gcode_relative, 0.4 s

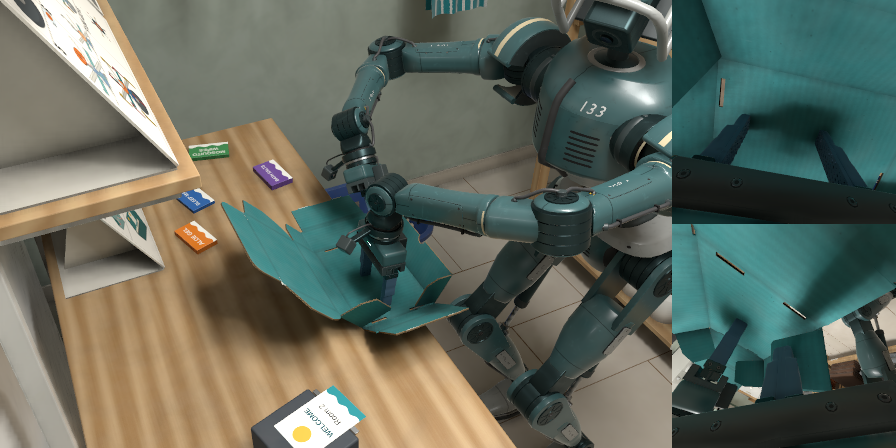R 460 -94 909, 2 68 -74, -67 -54 -51, 0. L 529 25 876, 9 0 -100, -3 -100 0, 79. Base. Camera 996 892 1840, -31 -70 -64, -91 42 -2

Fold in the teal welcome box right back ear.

T1 G91 G1 X11.4 Y-62.2 Z3.2 A-0.7 B0.1 C-1.0 S0.0
T2 G91 G1 X0.0 Y0.0 Z0.0 A0.0 B0.0 C0.0 S79.9
